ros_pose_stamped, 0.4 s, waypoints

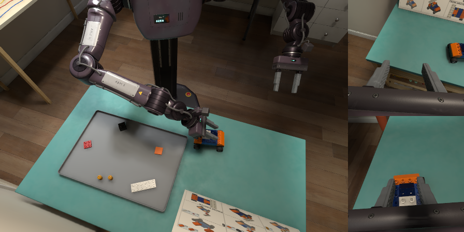R 572 101 93, 25 74 -63, 95 -32 0, 40. L 494 394 201, 73 -24 -64, -31 -95 1, 60. Base. Camera 883 -130 807, -50 10 -86, 20 98 0
right_pose: {position: {x: 0.5720, y: 0.1008, z: 0.0927}, orientation: {x: -0.734, y: -0.524, z: -0.350, w: 0.253}}
right_gripper: {position: 0.0395}
left_pose: {position: {x: 0.4936, y: 0.3943, z: 0.2010}, orientation: {x: 0.895, y: -0.141, z: 0.418, w: 0.070}}
left_gripper: {position: 0.0595}
base: {forward: 0.0000, left: 0.0000, turn_left: 0.000}

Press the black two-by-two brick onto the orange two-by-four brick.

right_pose: {position: {x: 0.5198, y: -0.0337, z: 0.1001}, orientation: {x: -0.825, y: -0.378, z: -0.382, w: 0.174}}
right_gripper: {position: 0.0435}
left_pose: {position: {x: 0.4931, y: 0.3937, z: 0.2012}, orientation: {x: 0.895, y: -0.142, z: 0.418, w: 0.069}}
